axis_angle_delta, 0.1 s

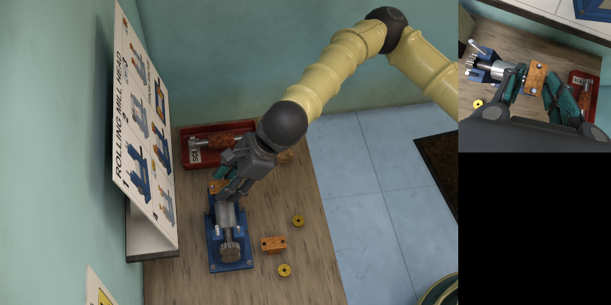R 689 -556 181, 48 -16 -86, -33 -94 -1, 44. Camera 898 -49 1143, -22 -51 -84, -89 45 -4

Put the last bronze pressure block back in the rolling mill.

position: -1.3 0.5 2.1; rotation: -0.51 0.86 -0.03 0.2
